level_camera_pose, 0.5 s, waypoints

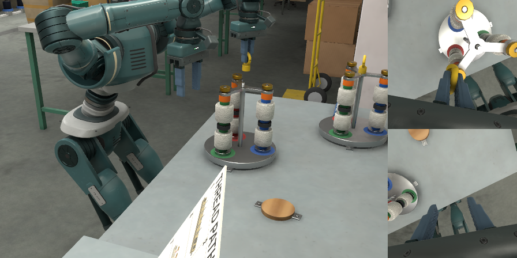R -12 367 1058, 0 100 0, -60 0 -80, 53. L 174 383 1405, 0 100 0, -88 0 -48, 9. Base. Camera 698, 0 41 91, 100 0 0
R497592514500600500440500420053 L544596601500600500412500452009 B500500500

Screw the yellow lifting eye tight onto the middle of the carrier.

L540598584499600500401499487000
